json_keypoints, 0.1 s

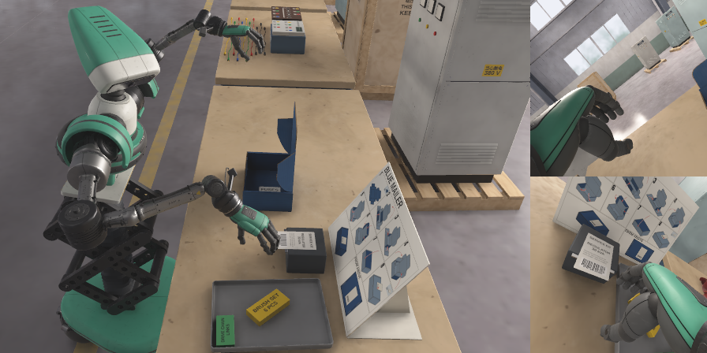R 535 -405 104, 7 3 -100, 97 -23 7, 72, tips 15 4 124, 21 90 125, 4 90 126, -13 90 121, -27 89 109. L 499 329 380, 56 -11 -82, -81 15 -57, 42, tips 15 -18 125, 21 -75 126, 4 -75 125, -12 -76 122, -28 -78 109. Base. Camera 527 -1405 1012, 2 83 -56, 100 0 4
{"right": {"points": [526.0, -408.6, 223.7, 490.4, -394.8, 101.1, 579.4, -415.9, 107.1], "thumb": [15.2, 3.7, 124.3], "index": [21.1, 90.4, 125.3], "middle": [4.2, 90.2, 125.6], "ring": [-12.9, 90.4, 121.3], "little": [-26.9, 89.3, 109.1]}, "left": {"points": [432.2, 342.3, 478.3, 474.5, 333.8, 362.2, 524.2, 324.8, 397.3], "thumb": [14.9, -18.3, 124.7], "index": [21.0, -74.5, 125.7], "middle": [4.0, -75.2, 125.4], "ring": [-12.2, -75.5, 121.6], "little": [-27.5, -78.0, 109.4]}, "base": [0.0, 0.0, 0.000]}

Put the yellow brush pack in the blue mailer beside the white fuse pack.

{"right": {"points": [540.0, -474.2, 218.2, 509.3, -446.6, 96.6, 590.1, -489.6, 101.0], "thumb": [15.2, 3.4, 124.2], "index": [21.1, 89.7, 125.3], "middle": [4.2, 90.4, 125.7], "ring": [-12.9, 90.0, 122.1], "little": [-27.7, 92.6, 107.8]}, "left": {"points": [432.5, 342.2, 478.2, 474.9, 333.8, 362.1, 524.3, 324.8, 396.9], "thumb": [14.8, -19.0, 124.8], "index": [21.0, -74.7, 125.8], "middle": [3.9, -75.6, 125.9], "ring": [-12.2, -76.3, 121.5], "little": [-27.5, -78.2, 109.4]}}
